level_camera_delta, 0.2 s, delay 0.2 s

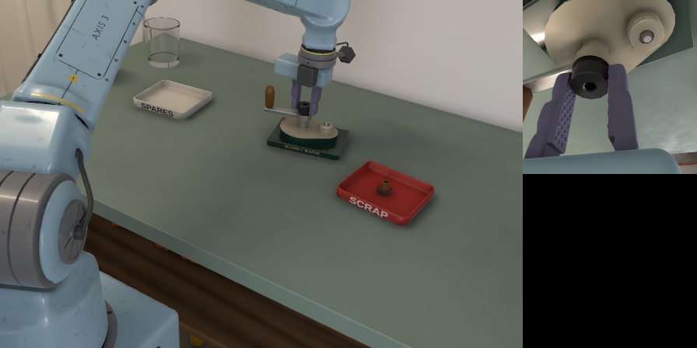R 121 449 913, 0 100 0, 85 0 -53, 28. Base. Camera 527, 3 55 83, 100 -6 0

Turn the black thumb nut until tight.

R499500499500525500497 B500500500
